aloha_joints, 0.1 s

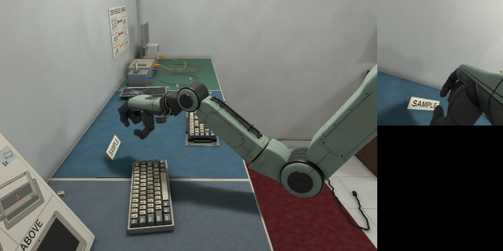R joints 32 21 101 -2 -57 6, 690 -341 101, 40 -24 -88, 71 -52 47, 11, tips 22 35 129, 24 78 130, 8 52 89, -13 48 80. Torso joints 600. Base. Camera 548 537 505, -4 -91 -41, -100 5 0
[0.551, 0.361, 1.755, -0.041, -0.995, 0.098, 0.10, 0.022, 0.035, 0.129, 0.024, 0.078, 0.130, 0.008, 0.052, 0.089, -0.013, 0.048, 0.080, 0.600, 0.000, 0.000, 0.000]

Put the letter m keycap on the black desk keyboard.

[0.445, 0.397, 1.697, -0.181, -0.993, 0.321, 0.10, 0.022, 0.035, 0.129, 0.023, 0.077, 0.130, 0.008, 0.052, 0.090, -0.013, 0.048, 0.080, 0.600, 0.000, 0.000, 0.000]
